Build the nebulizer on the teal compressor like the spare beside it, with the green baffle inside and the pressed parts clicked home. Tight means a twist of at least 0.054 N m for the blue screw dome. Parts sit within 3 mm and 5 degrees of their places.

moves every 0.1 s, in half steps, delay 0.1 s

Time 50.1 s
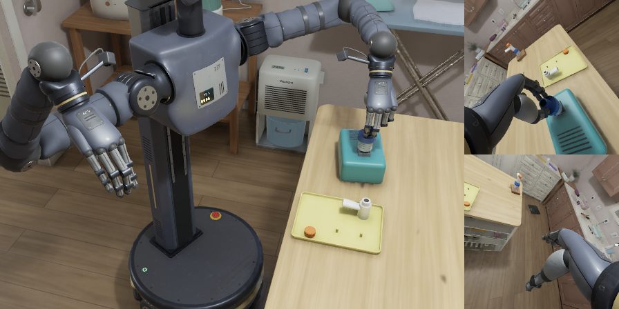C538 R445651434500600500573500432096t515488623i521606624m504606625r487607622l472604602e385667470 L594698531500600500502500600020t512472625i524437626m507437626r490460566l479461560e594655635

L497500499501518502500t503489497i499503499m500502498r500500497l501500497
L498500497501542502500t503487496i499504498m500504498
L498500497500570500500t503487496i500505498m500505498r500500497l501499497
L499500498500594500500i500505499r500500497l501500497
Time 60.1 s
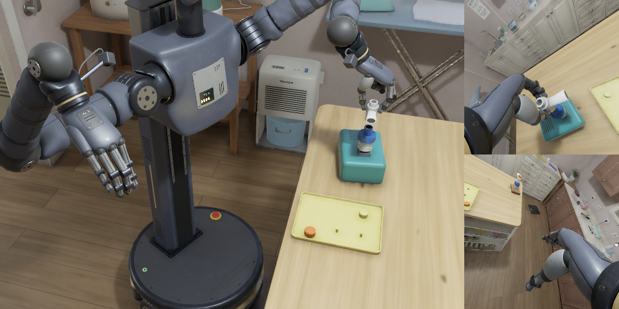C538 R445651434500600500573500432096t515488623i521606624m504606625r487607622l472604602e385667470 L593678530500600499400500509023t515475624i523438625m506436625r490457556l478459551e582621612

L501518509500488500500
L500514504
hold
L500500500
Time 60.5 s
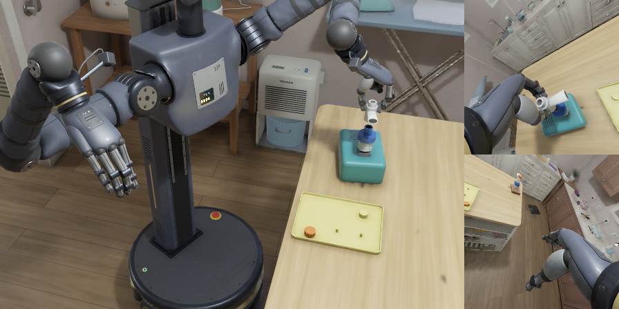C538 R445651434500600500573500432096t515488623i521606624m504606625r487607622l472604602e385667470 L594681532500600500400500501023t515475624i523438625m506436625r490457556l478459551e582621611

hold
hold
L502514499500496500500
L502526499498492501500e502502492
L502528499
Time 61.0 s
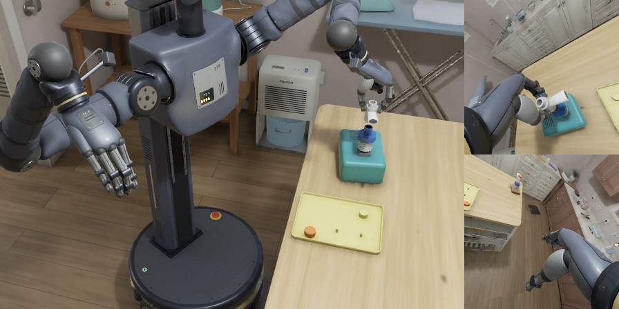C538 R445651434500600500573500432096t515488623i521606624m504606625r487607622l472604602e385667470 L594683532500600500400500499023t515475624i523438625m506436625r490457556l478459551e582622610

L500522500
L499520503
L501516502
L500510500
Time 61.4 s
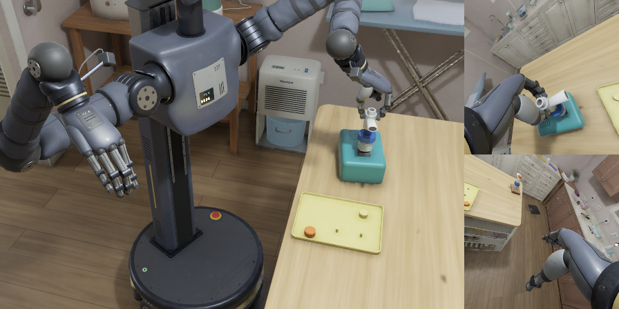C538 R445651434500600500573500432096t515488623i521606624m504606625r487607622l472604602e385667470 L594688532500600499400500498023t515475624i523438625m506436625r490457556l478459551e583623610

L500506500
hold
hold
Lt503474491i498514495m500511495r500500501
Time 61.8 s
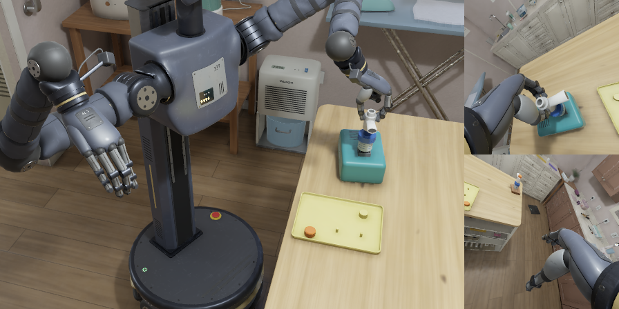C538 R445651434500600500573500432096t515488623i521606624m504606625r487607622l472604602e385667470 L594688531500600499400500498023t515475624i523438625m506436625r490457556l478459551e583623609

Lt504467487i497517493m500514494
L501506502t504466487i497518493m500515494
L502510503500498500500t504465487i497519493m499516494
L502516503r500500499
L502520503
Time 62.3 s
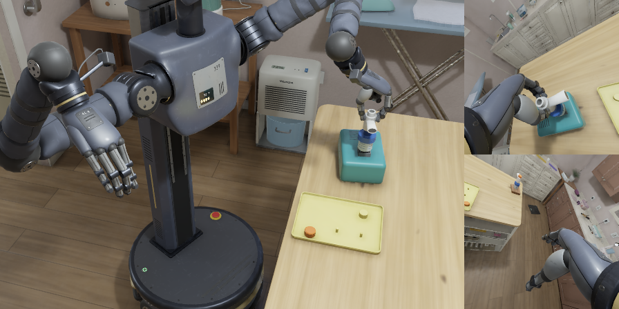C538 R445651434500600500573500432096t515488623i521606624m504606625r487607622l472604602e385667470 L594689532500600499400500497021t514474624i523438625m506437625r490457557l478459551e583623609

L502522503
L502526503
L502530503
L502534503t505465486i497517494m500516493
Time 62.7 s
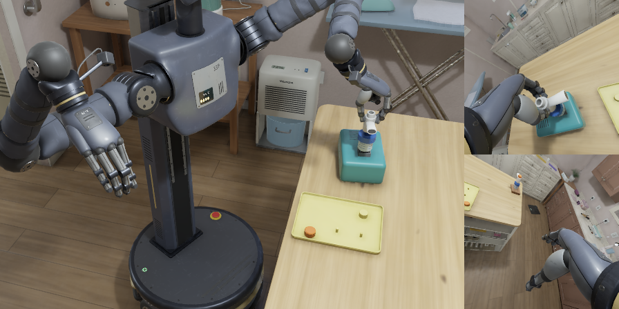C538 R445651434500600500573500432096t515488623i521606624m504606625r487607622l472604602e385667470 L594690532501600498400500497021t514474624i524438625m506437625r490457556l478459551e584624609

L504532502
hold
hold
hold
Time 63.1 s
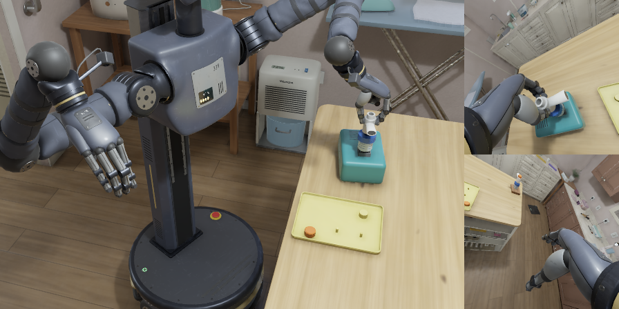C538 R444651434500600500573500432096t515488623i521606624m504606625r487607622l472604602e385667470 L594691532501600498400501497021t515474624i523438625m507437625r490457556l478459551e584625609

L501518502t503473491i498513496m499512495
L501508502t501490498i500505499m500504499
L501500502t500501500i500501500m500501500e494494499
L500494500t500499500i500501500m500501500e494490499
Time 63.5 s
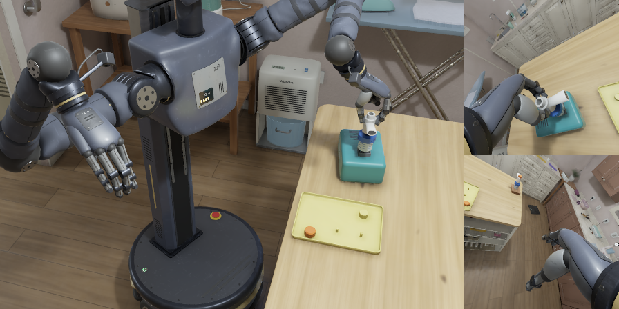C538 R445651434500600500573500432096t515488623i521606624m504606625r487607622l472604602e385667470 L594691532500600499400500497023t515475625i524438626m506436625r490457556l478459551e584624610

L500494500t500499500i499500500
hold
Lt500497499i499501499
Lt500496499
Lt500494499i500502499r500502510l501502509
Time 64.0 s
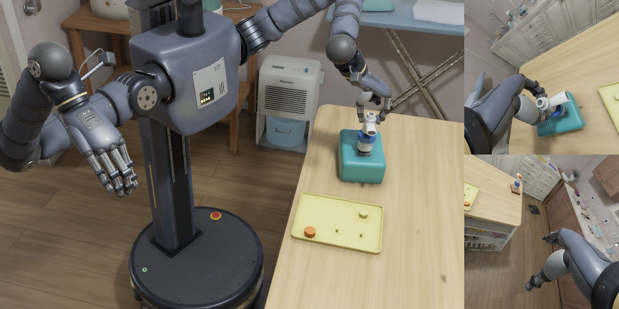C538 R445651434500600500573500432096t515488623i521606624m504606625r487607622l472604602e385667470 L594690532500600499400500497025t515477625i523437625m506436626r490457556l478459551e583623609

Lt501489498i500505499m500504498r500502509l501502508
Lt501483496i500508498m500507497r500501505l501501504
Lt502480495i499510497m500509496r500500497l500500498
L498496501r500500497l501500497
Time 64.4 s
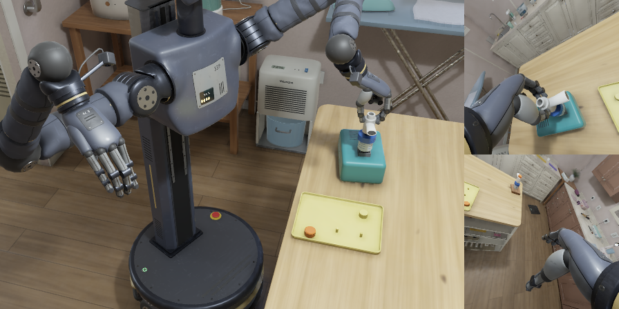C538 R445651434500600500573500432096t515488623i521606624m504606625r487607622l472604602e385667470 L594690532500600499400500497023t515475624i524438625m507436625r490459563l479460557e583623609

Lt501481495r500500497l501499498
L501496502t501482495r500500497l501499498
Lt501484496i498508498m499508497l500500498
Lt501485496m499507497r500499497l500500498
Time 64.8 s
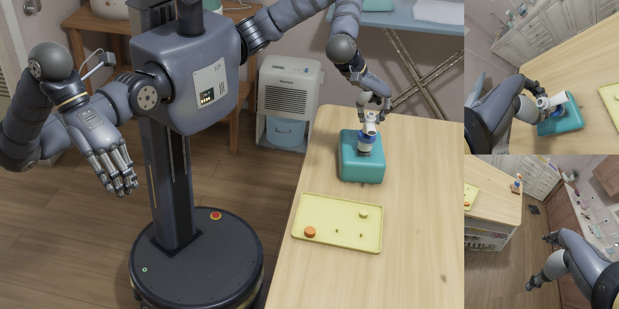C538 R445651434500600500573500432096t515488623i521606624m504606625r487607622l472604602e385667470 L594690532500600499400499497023t515475625i524437625m507437625r490459559l479460554e583623610

Lt501486497i499507498m499506498l500500498
Lt500493499i500504499m500503499r500500499l500500499
Lt500499500i501500500m501500500r500501501l500500501
Lt500501500i500498500m501498500
Lt500502500i500497500m500497500
Lt500503500i499496500m500496500
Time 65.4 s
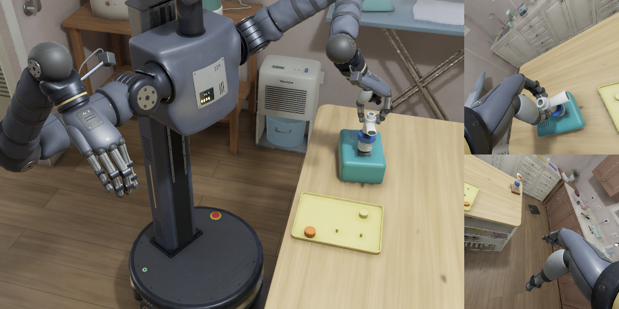C538 R445651434500600500573500432096t515488623i521606624m504606625r487607622l472604602e385667470 L594690532500600499400500497026t515477625i524436626m507435625r490460558l478460553e583623610

Lt500505500i500492500m500493500r500500502l501500502
L500500500t500503500r500500504l500500503
Lt500500499i500495500r500501504l500500503
Ll500500503
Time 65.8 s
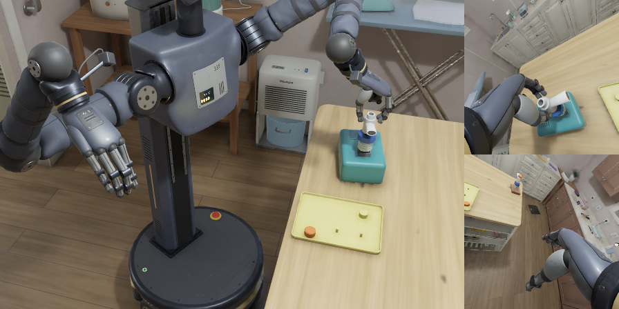C538 R445651434500600500573500432096t515488623i521606624m504606625r487607622l472604602e385667470 L594690532500600499400500497037t515481625i524428626m507428625r490460561l478460556e583623610

Lr500500502
Lr500500502
Ll500500501
L500492500r500500502
L498476501
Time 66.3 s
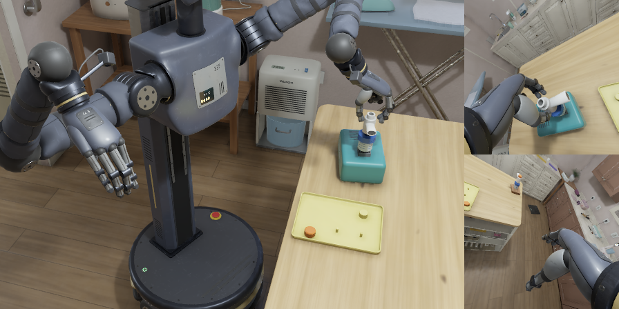C538 R445651434500600500573500432096t515488623i521606624m504606625r487607622l472604602e385667470 L594689532500600499400500497036t515479624i524428626m507428625r490460565l478460559e583623610

L496454498l501501501
L492434491
L479446471500502500500t500503500i500497500m500497500
L458480442500504500500e475480442
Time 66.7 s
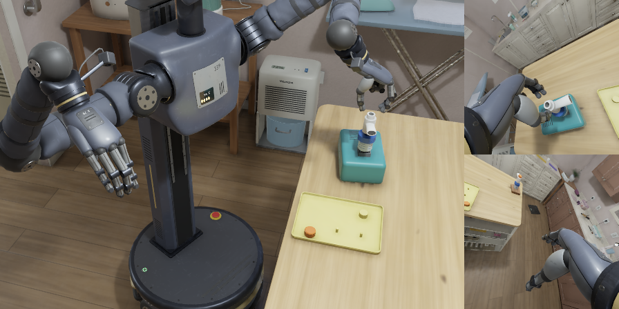C538 R445651434500600500573500432096t515488623i521606624m504606625r487607622l472604602e385667470 L592678529500600499400500498037t515479624i524427626m507427625r490460566l479461559e581620609

L446516423e473488417
L442538421500504500500e479500411
L444548424500504500500e481510412
L447552429500504500500e478516414
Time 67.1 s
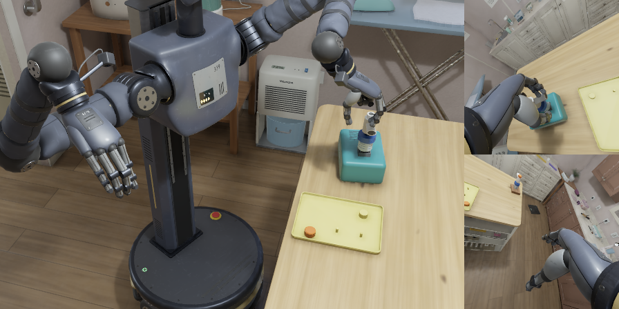C538 R445651434500600500573500432096t515488623i521606624m504606625r487607622l472604602e385667470 L580684513500600499400500500042t515482624i524425626m507425625r490460566l479461559e575619590

L448552431500504500500e473522415
L447552429500504500500e470526417
L446552428500504500500e468530418
L446554428500504500500e465534420
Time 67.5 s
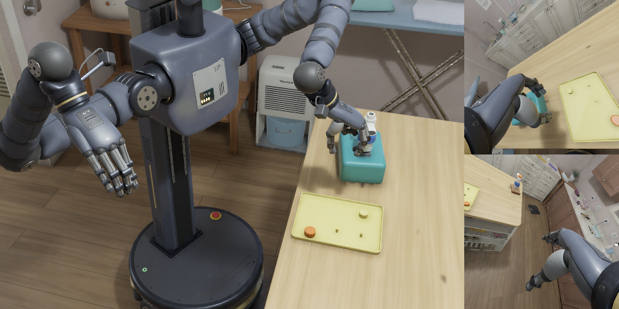C538 R445651434500600500573500432096t515488623i521606624m504606625r487607622l472604602e385667470 L568696498500600500400500503042t515482624i524425626m507425625r490460566l479461559e569624572

L447554429498504501500e465542423
L448556431498504501500e474564426
L449558433500504500500e483586430
L453562435499504498500e485600433
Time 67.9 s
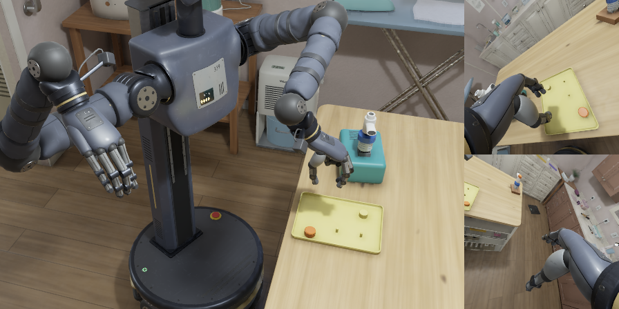C538 R445651434500600500573500432096t515488623i521606624m504606625r487607622l472604602e385667470 L557708482500600501400499506042t515482624i524425626m507425625r490460566l479461559e563638555

L459566443e483600444
L467566457e483592459
L478556474500502500500e488574474
L490540488e500560488
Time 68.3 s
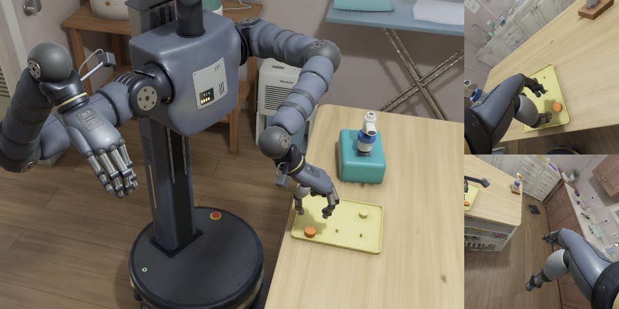C538 R445652434500600500573500432096t515488623i521606624m504606625r487607622l472604602e385667470 L550721472500600501400500508042t515482624i524425626m507425625r490460566l479461559e559657546

L497526495e503536498
Le503516501
hold
hold
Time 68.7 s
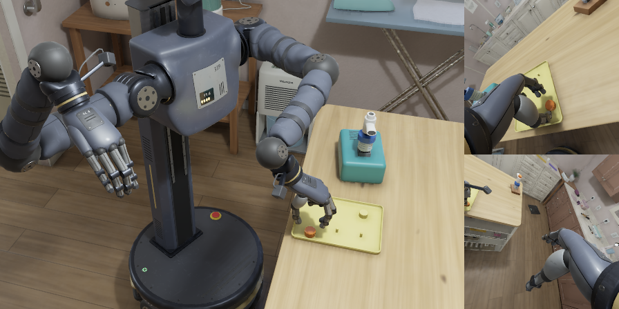C538 R445651434500600500573500432096t515488623i521606624m504606625r487607622l472604602e385667470 L549725472500600500400500508042t515482624i524425626m507425625r490460566l479461559e560662545

hold
L501510502t500497500i500502499m500501499
L499522503t500493499i499505499m500504499r500499499l500500499e507526503
L499532503t500498500i500502500m500501500r500499500l499500500e506536501
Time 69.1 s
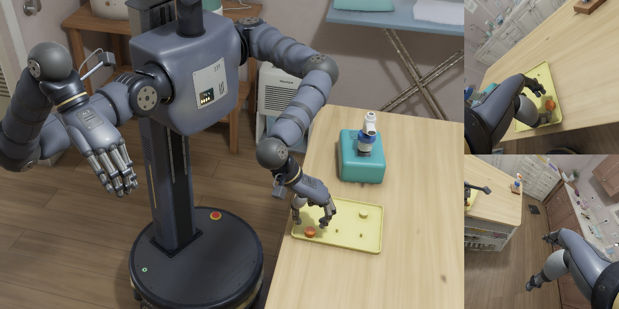C538 R445651434500600500573500432096t515488623i521606624m504606625r487607622l472604602e385667470 L549727472500600500400500508038t515479624i524427625m507426625r490460566l479461559e560665545

L501534502t500496500i500503500m500502500r500499499l500500499e506542501
L500530500t500501501i500500501m500501501r500500501l500500501e503536501
Re500498500 L500522500t500498500i500501500m500502500l501500500e501528502
Lt500501500m500501500l500500501
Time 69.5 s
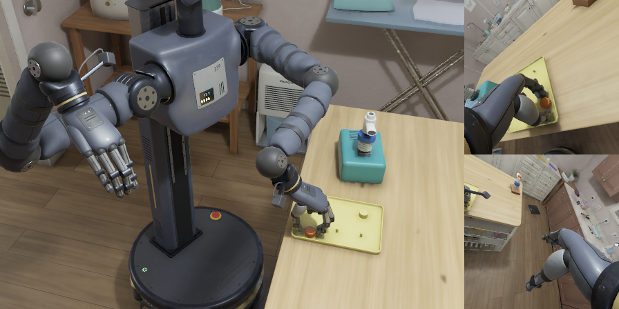C538 R445651434500600500573500432096t515488623i521606624m504606625r487607622l472604602e385667470 L549733472500600500400500508034t515477624i524428626m507428625r491460566l479461559e560672545

hold
Li500499500
Lt500493500i500505500m500505500
Lt500491500i500505500
Lt500496500i500505500
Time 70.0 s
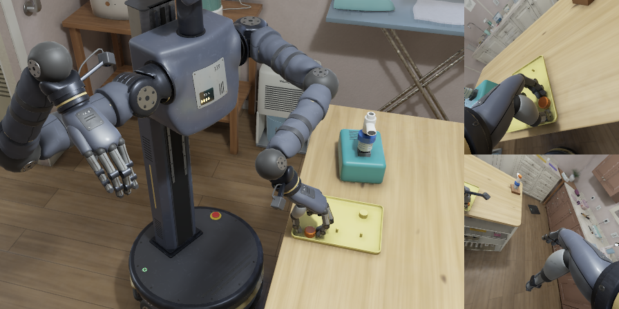C538 R445651434500600500573500432096t515488623i521606624m504606625r487607622l472604602e385667470 L549733472500600500400500508029t515475624i524431625m507431625r491460566l479461560e561673545

Lt500497500i500505500m500505500
Lt500499500i500501500m500501500
Lt500494498i500502499m500502499r499500499l500500499
Lt501489497i499503499m499503498r500500497l501500497
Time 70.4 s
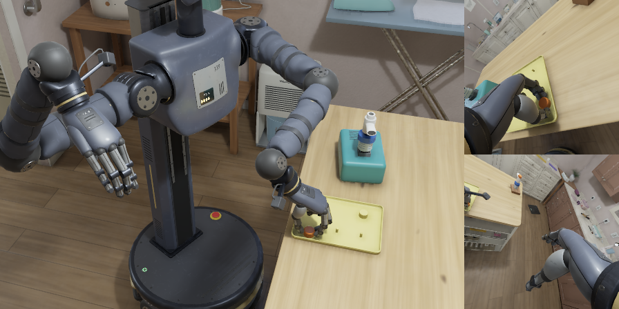C538 R445651434500600500573500432096t515488623i521606624m504606625r487607622l472604602e385667470 L549733472500600500400500508024t515473625i524435626m507433626r491460566l479461560e561673545

Lt501488497i499504499m499505498
Li499505499r500500497
Lt500494499i500504499m500504499r500500497l501500497
Lt500495499
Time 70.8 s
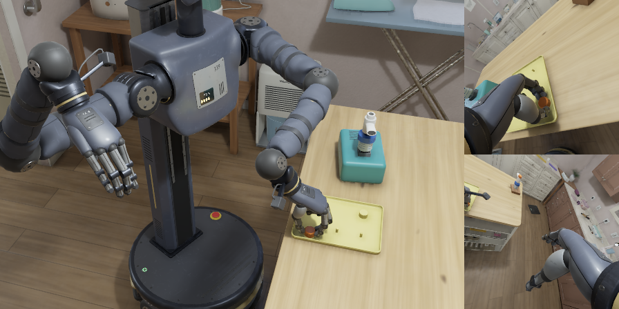C538 R445651434500600500573500432096t515488623i521606624m504606625r487607622l472604602e385667470 L549733472500600500400500508021t516470624i523435625m506433625r490460563l479461557e561673545

Lr500500497
Li499503499r500500497l500500498
hold
hold
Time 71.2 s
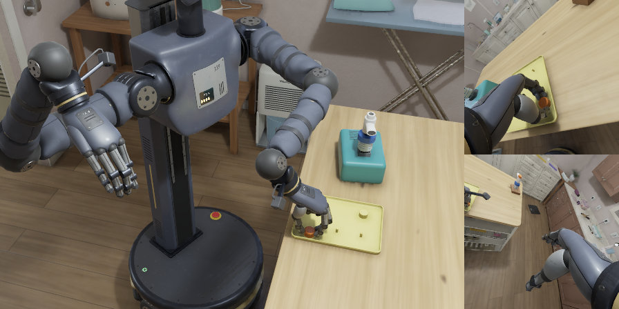C538 R445651434500600500573500432096t515488623i521606624m504606625r487607622l472604602e385667470 L549733472500600500400500508022t516471624i524435625m506433625r491460559l479461554e561673545

L500502500t500493498r499499498l500499499
hold
hold
Lr500499499l500499499
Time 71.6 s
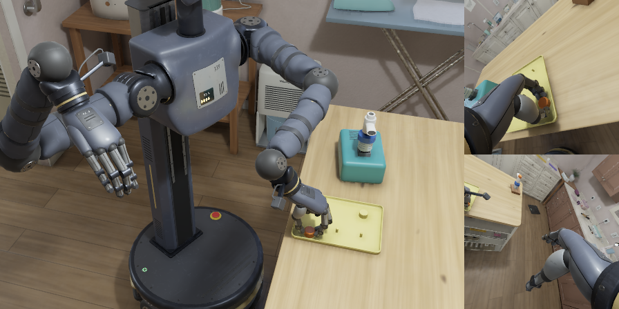C538 R445651434500600500573500432096t515488623i521606624m504606625r487607622l472604602e385667470 L549733472500600500400500508022t515471624i523435625m506433625r490459557l478459552e560673545

hold
L501498502
L501484502r500498499l500499499e505504504
L502466503e509492506
L509444513
L518428524
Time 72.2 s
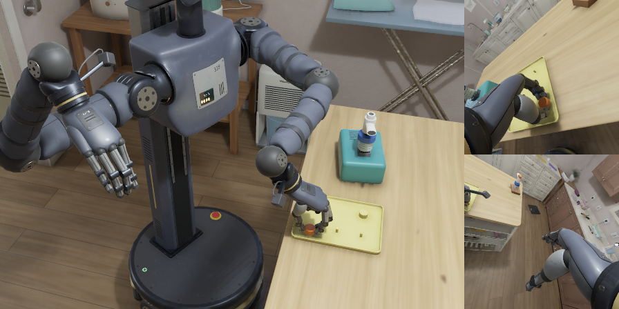C538 R445652434500600500573500432096t515488623i521606624m504606625r487607622l472604602e385667470 L550729473500600500400500508022t515471624i523435625m506433625r490457556l478458551e562671546

L532422542
L540424555e552442547
L547428562e551420557
L548430564500500500500t500492498e544408564
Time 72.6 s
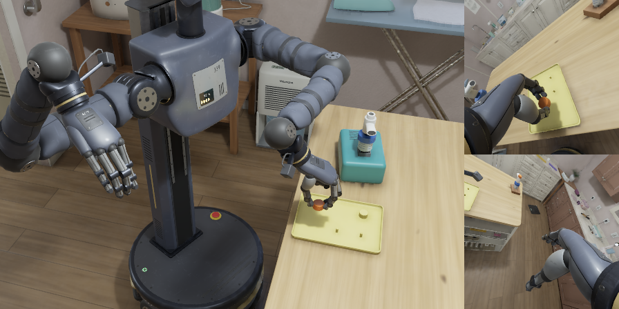C538 R445651434500600500573500432096t515488623i521606624m504606625r487607622l472604602e385667470 L557712482500600500400500508022t515471624i523435625m506433625r490457556l478458551e573658556

L548434567t499493499e540424569
L548434567t500492498m500504498e536434574
L549434568t500491498i500504499m500505498e528432577
L551434567t500492498e519426581
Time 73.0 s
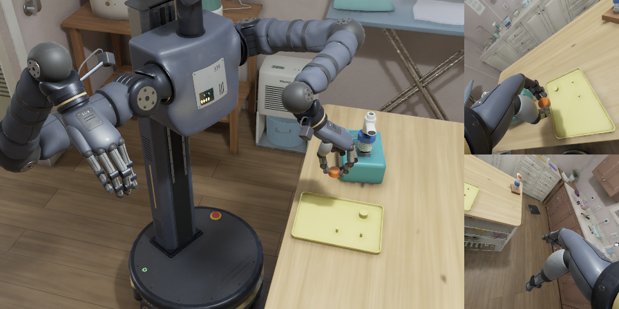C538 R445651434500600500573500432096t515488623i521606624m504606625r487607622l472604602e385667470 L567698496500600500400500508022t515471624i523435625m506433625r490457556l478458551e580642572

L549434568i500503499e519442581
L548434567e520464580
L550436566e520476580
L551438567e518482579
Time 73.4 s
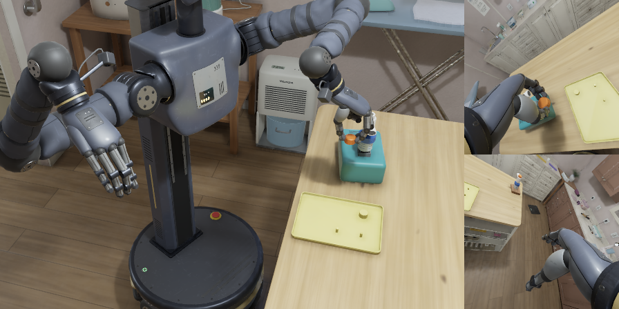C538 R445651434500600500573500432096t515488623i521606624m504606625r487607622l472604602e385667470 L578684511500600500400500508021t515471624i524435625m506433625r490457556l478458551e585633590

L551440572e513482582
L551450572e503474586
L547478565e504486576
L538506552t501491498e510506560
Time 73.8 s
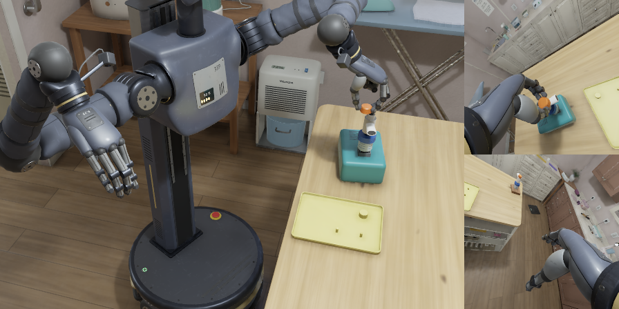C538 R445651434500600500573500432096t515488623i521606624m504606625r487607622l472604602e385667470 L589672526500600500400500508021t515471624i524435625m506433625r490457556l478458551e587629608

L524526530
L509528511
L501518502
hold
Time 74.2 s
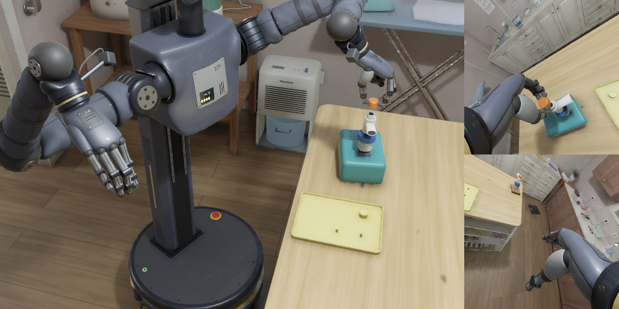C538 R445651434500600500573500432096t515488623i521606624m504606625r487607622l472604602e385667470 L593677532500600500400500508021t515471624i524435625m506433625r490457556l478458551e589631612

hold
L500500500
hold
hold
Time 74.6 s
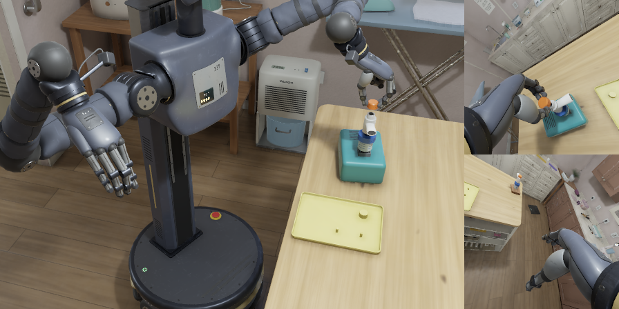C538 R445651434500600500573500432096t515488623i521606624m504606625r487607622l472604602e385667470 L593677532500600500400500508021t515471624i524435625m506433625r490457556l478458551e589632612

hold
L500514500
L503526501
L503528501
